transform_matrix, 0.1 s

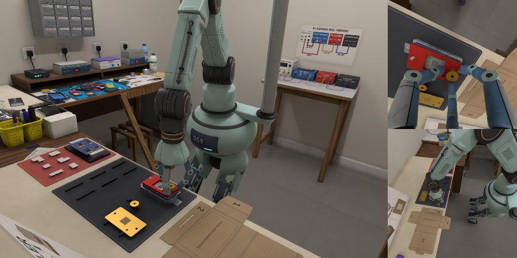R 450 157 51, 0 0 -100, 10 99 0, 37, tips 0 -27 147, 23 13 147, -23 13 146. Base. Camera 929 559 514, -75 -52 -41, -59 80 6
matrix: -0.995 0.104 0.002 0.450 0.104 0.995 0.003 0.157 -0.002 0.003 -1.000 0.051; gripper: 0.037; thumb: 0.000 -0.027 0.147; index: 0.023 0.013 0.147; middle: -0.023 0.013 0.146
base: 0.000 0.000 0.000

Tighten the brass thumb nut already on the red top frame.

matrix: -0.940 -0.342 0.000 0.450 -0.342 0.940 -0.002 0.157 0.000 -0.002 -1.000 0.051; gripper: 0.036
